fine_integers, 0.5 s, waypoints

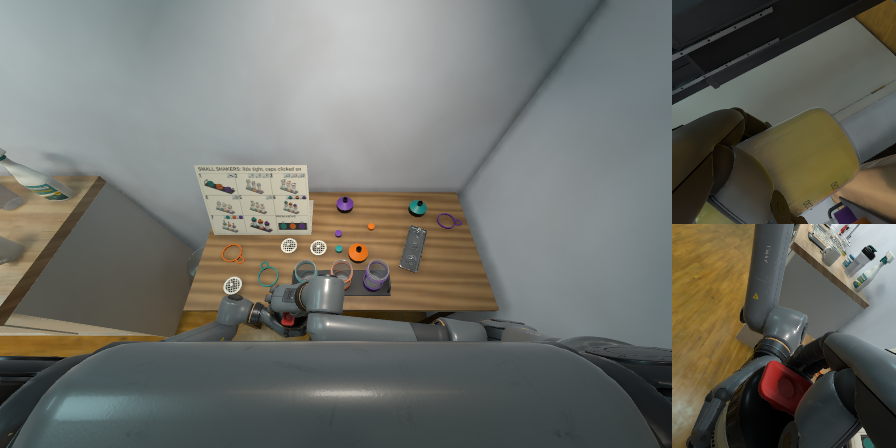R 247 127 998, 1 0 -100, 20 98 1, 95, tips 14 -17 120, 28 94 126, 6 95 126, -17 93 121. L 257 103 877, 47 -84 -26, 88 47 6, 67, tips 17 -2 125, 28 -95 126, 6 -76 125, -16 -83 121. Base. Head 0 58. Camera 120 0 1655, 53 0 -85, 0 -100 0
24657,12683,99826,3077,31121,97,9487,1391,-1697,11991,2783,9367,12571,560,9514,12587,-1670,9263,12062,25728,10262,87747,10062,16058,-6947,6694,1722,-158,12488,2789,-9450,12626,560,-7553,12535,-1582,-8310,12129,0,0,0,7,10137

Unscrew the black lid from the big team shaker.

24465,12532,100138,-8453,30213,77,8055,1341,792,12537,2776,6996,12669,360,8172,12490,-1716,9276,12062,25588,10323,87724,10194,16033,-6906,5190,1585,-4000,12383,2780,-7456,12825,560,-5658,11887,-1621,-8028,12118,8,-2,-2,0,10134
